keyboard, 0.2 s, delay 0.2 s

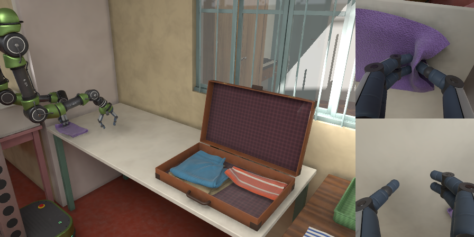R -473 798 1797, 4 100 5, -91 5 -41, 54, tips 0 -36 146, 12 35 147, -12 35 147. L -874 900 2039, 8 99 -7, -75 11 65, 3, tips 0 8 141, 12 -12 144, -12 -11 144. Base. Camera 1699, -1 39 92, 100 2 0

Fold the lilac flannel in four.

L> d1 s1 x2
